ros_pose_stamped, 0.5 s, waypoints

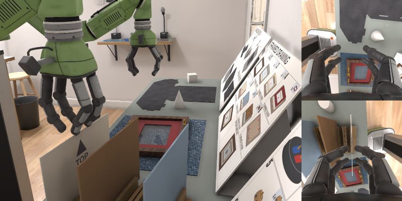R 460 -292 184, -3 2 -100, -99 15 3, 13, tips 19 -15 147, 18 15 147, -18 15 147, -18 -15 147. L 429 261 147, 0 0 -100, 100 8 0, 54, tips 18 35 146, 18 -35 147, -18 -35 146, -18 35 146. Base. Camera 725 -710 383, -26 91 -33, 96 26 -4
right_pose: {position: {x: 0.4598, y: -0.2922, z: 0.1841}, orientation: {x: 0.652, y: -0.758, z: -0.018, w: 0.006}}
right_gripper: {position: 0.0134}
right_thumb: {thumb_x: 0.0185, thumb_y: -0.0147, thumb_z: 0.1467}
right_index: {index_x: 0.0184, index_y: 0.0148, index_z: 0.1466}
right_middle: {middle_x: -0.0184, middle_y: 0.0149, middle_z: 0.1466}
right_ring: {ring_x: -0.0184, ring_y: -0.0146, ring_z: 0.1466}
left_pose: {position: {x: 0.4289, y: 0.2615, z: 0.1470}, orientation: {x: 0.677, y: 0.736, z: 0.001, w: 0.002}}
left_gripper: {position: 0.0540}
left_thumb: {thumb_x: 0.0182, thumb_y: 0.0351, thumb_z: 0.1464}
left_index: {index_x: 0.0184, index_y: -0.0349, index_z: 0.1465}
left_middle: {middle_x: -0.0184, middle_y: -0.0350, middle_z: 0.1465}
left_ring: {ring_x: -0.0184, ring_y: 0.0352, ring_z: 0.1465}
base: {forward: 0.0000, left: 0.0000, turn_left: 0.000}

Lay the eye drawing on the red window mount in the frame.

right_pose: {position: {x: 0.4593, y: -0.2913, z: 0.1607}, orientation: {x: 0.652, y: -0.758, z: -0.013, w: 0.012}}
right_gripper: {position: 0.0074}
right_thumb: {thumb_x: 0.0185, thumb_y: -0.0107, thumb_z: 0.1467}
right_index: {index_x: 0.0184, index_y: 0.0108, index_z: 0.1466}
right_middle: {middle_x: -0.0184, middle_y: 0.0109, middle_z: 0.1466}
right_ring: {ring_x: -0.0184, ring_y: -0.0106, ring_z: 0.1466}
left_pose: {position: {x: 0.4289, y: 0.2624, z: 0.1467}, orientation: {x: 0.677, y: 0.736, z: 0.001, w: 0.002}}
left_gripper: {position: 0.0538}
left_thumb: {thumb_x: 0.0188, thumb_y: 0.0355, thumb_z: 0.1467}
left_index: {index_x: 0.0184, index_y: -0.0350, index_z: 0.1465}
left_middle: {middle_x: -0.0184, middle_y: -0.0351, middle_z: 0.1464}
left_ring: {ring_x: -0.0184, ring_y: 0.0353, ring_z: 0.1464}
base: {forward: 0.0000, left: 0.0001, turn_left: 0.000}
